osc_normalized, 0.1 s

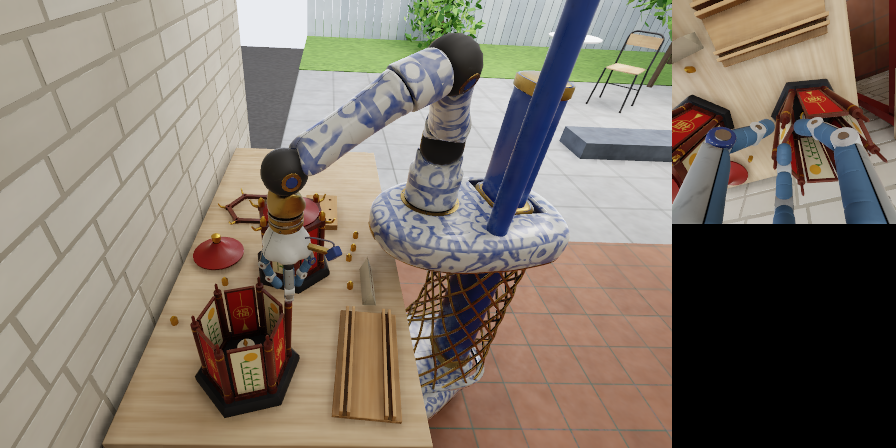R 467 296 222, 0 0 -100, 87 50 0, 27, tips 0 -21 147, 19 11 147, -18 11 147. Base. Camera 485 822 765, -16 -79 -60, -99 17 4

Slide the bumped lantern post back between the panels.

[0.001, -0.007, -0.047, -0.009, -0.010, 0.000, 0.63, 0.000, 0.000, 0.000, 0.000, 0.000, 0.000, 0.000, 0.000, 0.000, 0.000, 0.000, 0.000]
